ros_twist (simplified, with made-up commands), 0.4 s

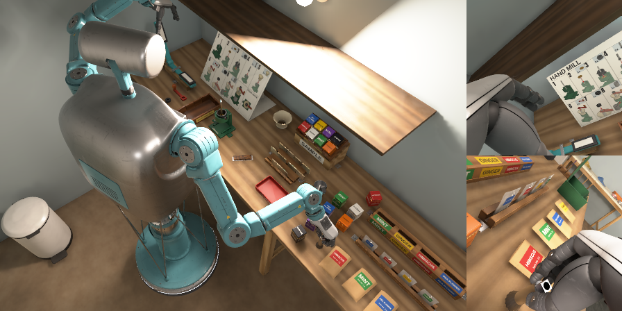R 200 -662 874, 0 0 -100, -29 -96 0, 10, tips 15 31 124, 24 55 125, 6 58 125. L 494 263 1275, 0 0 -100, -100 0 0, 96, tips 15 12 123, 21 -106 124, 4 -106 125. Base. Camera -390 -663 2069, 49 33 -81, 56 -83 -1

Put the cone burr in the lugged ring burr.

right_twist: {linear: {x: 0.007, y: 0.013, z: 0.077}, angular: {x: 0.00, y: 0.00, z: 0.13}}
right_gripper: {position: 0.000}
right_thumb: {thumb_x: 0.000, thumb_y: 0.003, thumb_z: -0.001}
right_index: {index_x: -0.001, index_y: -0.003, index_z: -0.001}
right_middle: {middle_x: 0.001, middle_y: -0.003, middle_z: -0.001}
left_twist: {linear: {x: 0.000, y: 0.000, z: 0.000}, angular: {x: 0.00, y: 0.00, z: 0.00}}
left_gripper: {position: 0.096}
left_thumb: {thumb_x: 0.000, thumb_y: 0.000, thumb_z: 0.000}
left_index: {index_x: 0.000, index_y: 0.000, index_z: 0.000}
left_middle: {middle_x: 0.000, middle_y: 0.000, middle_z: 0.000}
cmd_vel: {linear: {x: 0.000, y: 0.000}, angular: {z: 0.000}}
